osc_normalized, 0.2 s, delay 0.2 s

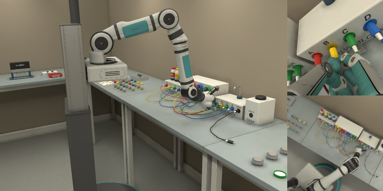R 716 -44 53, 85 23 -47, -45 -14 -88, 18, tips 0 30 94, 9 8 145, -2 -6 133, 7 -12 111, -10 5 146. Base. Camera -125 -1477 578, 25 93 -27, 96 -27 -3

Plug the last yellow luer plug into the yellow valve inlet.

[0.011, 0.001, 0.011, 0.014, -0.053, -0.002, 0.73, 0.000, 0.000, 0.000, 0.000, 0.000, 0.000, 0.000, 0.000, 0.000, 0.000, 0.000, 0.000, 0.000, 0.000, 0.000, 0.000, 0.000, 0.000]
